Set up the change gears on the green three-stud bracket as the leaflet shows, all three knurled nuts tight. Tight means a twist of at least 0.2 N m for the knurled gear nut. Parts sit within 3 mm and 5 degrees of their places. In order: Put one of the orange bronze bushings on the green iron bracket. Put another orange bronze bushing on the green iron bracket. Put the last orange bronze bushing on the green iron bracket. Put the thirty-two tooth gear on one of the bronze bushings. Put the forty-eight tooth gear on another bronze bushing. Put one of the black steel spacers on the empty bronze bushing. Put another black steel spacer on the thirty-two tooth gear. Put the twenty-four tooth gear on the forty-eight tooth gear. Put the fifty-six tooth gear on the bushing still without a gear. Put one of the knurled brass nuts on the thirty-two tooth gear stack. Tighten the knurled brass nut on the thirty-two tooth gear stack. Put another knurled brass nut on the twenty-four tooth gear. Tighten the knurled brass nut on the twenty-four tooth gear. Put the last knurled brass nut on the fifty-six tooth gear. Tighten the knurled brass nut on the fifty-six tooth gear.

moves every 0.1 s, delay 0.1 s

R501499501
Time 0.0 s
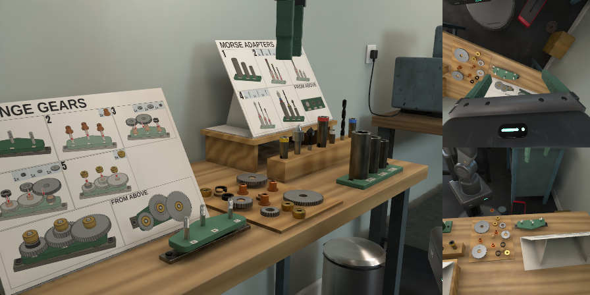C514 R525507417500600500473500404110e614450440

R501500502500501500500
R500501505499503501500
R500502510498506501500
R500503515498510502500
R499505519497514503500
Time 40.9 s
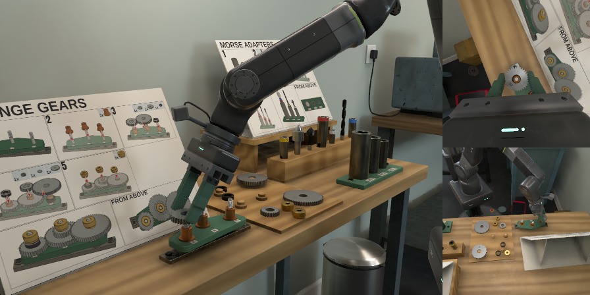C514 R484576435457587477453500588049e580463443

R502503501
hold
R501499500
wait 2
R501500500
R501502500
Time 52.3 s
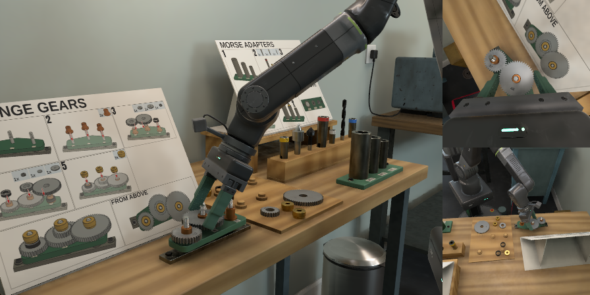C514 R491583450454587483464500593075e580463448

hold
hold
R501500500500500500510
R501500500500500500509
hold
hold
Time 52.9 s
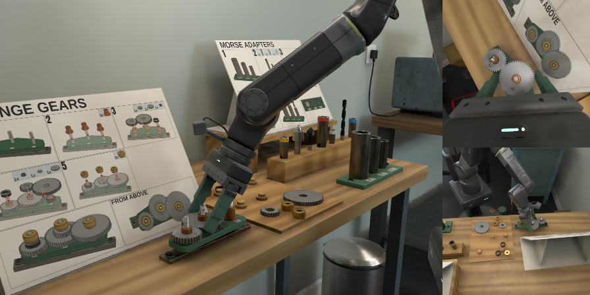C514 R491584450454587482464500593085e580464448

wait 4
R501494500
R501487500
R501477501
R501471502500499500500
R505474507500495500500
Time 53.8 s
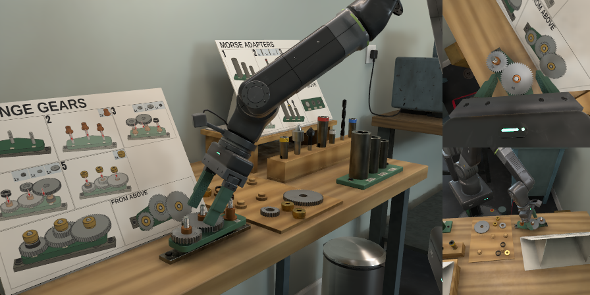C514 R491578450454587483464500593084e583462448

R508482514500491500460
R512491524499488500460
R516498532499486500460
R517503537500484500500
R515505541500482500476
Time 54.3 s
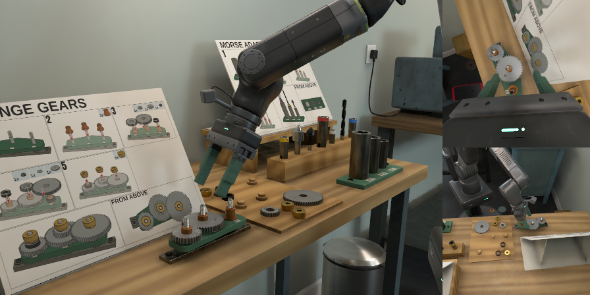C514 R496571460457587474448500586063e589459455

R512506544500482500500
R510506547500482499500
R507505549501482499500
R503505550501483500500
R500505549500484500500
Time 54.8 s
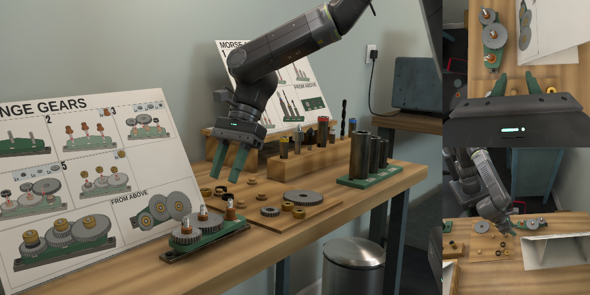C514 R502574485469587461423501563039e583464470

R499506548500485500500
R498507542500487500500
R498509534500489500500
R499511525501491500500
R499512516501493500500
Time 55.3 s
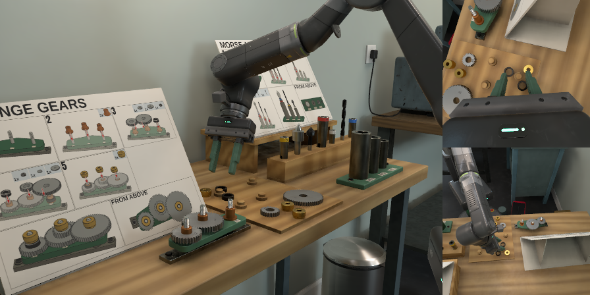C514 R501578509481587454408501540039e573475486

R500510508
R501508502500499500500
hold
R500500499
R500499499
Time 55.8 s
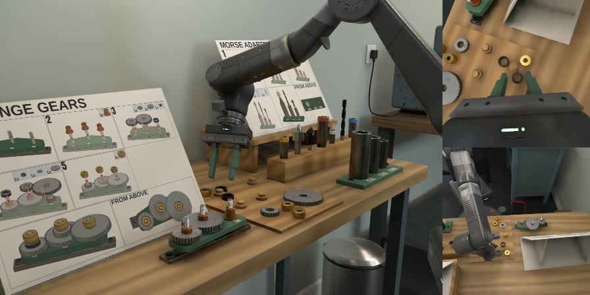C514 R501583514484587453406501534039e570480490

hold
R501500499
R500504499
R500508498
R500511498500499501500
R500513499
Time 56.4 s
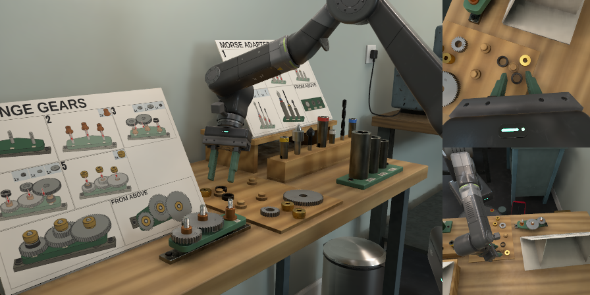C514 R501585514484587453406501534039e569481490

R500511499
R500506499
R501501499501500500500
hold
hold
